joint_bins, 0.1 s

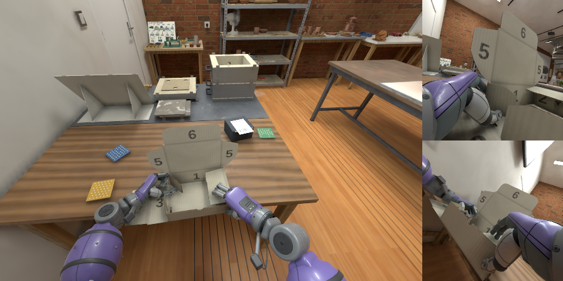R joints 9 14 -10 118 47 -33 -40, 435 -66 798, 47 32 -82, 66 49 57, 59, tips 15 13 125, 23 89 126, 7 84 126, -10 40 64. L joints 34 10 3 70 99 -50 -53, 541 112 760, 23 -82 -52, -88 5 -48, 13, tips 18 -30 124, 15 -72 125, 6 -43 72, -10 -41 65. Torso joints 423. Base. Head -4 42. Camera 172 -6 1312, 74 -6 -67, -8 -100 0

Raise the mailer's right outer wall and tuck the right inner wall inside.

135 133 127 131 127 110 135 154 128 128 128 128 128 128 128 128 128 128 128 128 128 128 128 128 128 128 128 46 128 128 128 128 128 128 128 128 128 128 128 128 128 128 128 128 128 128
